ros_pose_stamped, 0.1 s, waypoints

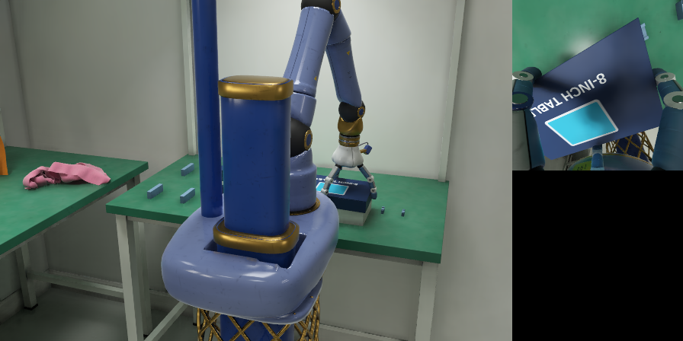R 369 -83 872, 1 4 -100, -86 -51 -3, 142, tips 0 -91 141, 74 42 143, -80 46 139. Base. Camera -1147 -365 1463, 89 33 -32, 34 -94 -1
pose: {position: {x: 0.3689, y: -0.0828, z: 0.8722}, orientation: {x: -0.868, y: 0.496, z: 0.006, w: 0.020}}
gripper: {position: 0.1421}
thumb: {thumb_x: 0.0000, thumb_y: -0.0909, thumb_z: 0.1405}
index: {index_x: 0.0743, index_y: 0.0422, index_z: 0.1428}
middle: {middle_x: -0.0802, middle_y: 0.0458, middle_z: 0.1395}
base: {forward: 0.0000, left: 0.0000, turn_left: 0.000}

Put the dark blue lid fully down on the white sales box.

pose: {position: {x: 0.3701, y: -0.0812, z: 0.8721}, orientation: {x: -0.868, y: 0.497, z: 0.010, w: 0.020}}
thumb: {thumb_x: -0.0020, thumb_y: -0.0786, thumb_z: 0.1449}
index: {index_x: 0.0738, index_y: 0.0410, index_z: 0.1437}
middle: {middle_x: -0.0678, middle_y: 0.0311, middle_z: 0.1462}
base: {forward: 0.0000, left: -0.0005, turn_left: 0.000}
